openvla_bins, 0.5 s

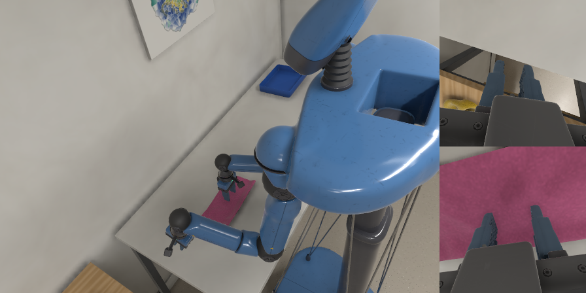R 48 227 1592, 15 71 68, 52 -65 56, 46. L -156 378 1297, -10 60 80, 83 49 -26, 23. Base. Camera 2086, -16 -72 -68

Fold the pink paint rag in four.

127 145 137 128 128 128 124 128 128 128 128 128 128 62 128 128 128
